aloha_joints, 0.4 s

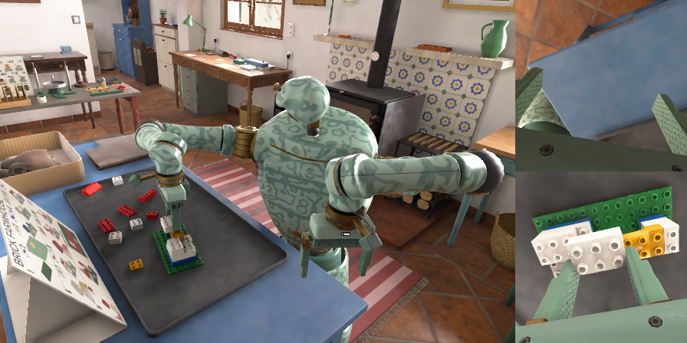R joints 122 53 -85 110 146 -127 137, 523 -253 110, 1 -1 -100, -57 -82 0, 46. L joints 148 36 -112 92 -96 111 -133, 568 196 182, 1 0 -100, 53 -85 1, 110. Torso joints 131. Base. Camera 1105 281 664, -80 -39 -46, -46 89 4
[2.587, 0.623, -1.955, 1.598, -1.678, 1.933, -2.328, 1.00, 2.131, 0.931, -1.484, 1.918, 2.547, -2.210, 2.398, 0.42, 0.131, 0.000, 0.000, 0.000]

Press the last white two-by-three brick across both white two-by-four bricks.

[2.587, 0.623, -1.955, 1.598, -1.677, 1.933, -2.328, 1.00, 2.121, 0.774, -1.505, 1.898, 2.493, -2.117, 2.492, 0.33, 0.131, 0.000, 0.000, 0.000]
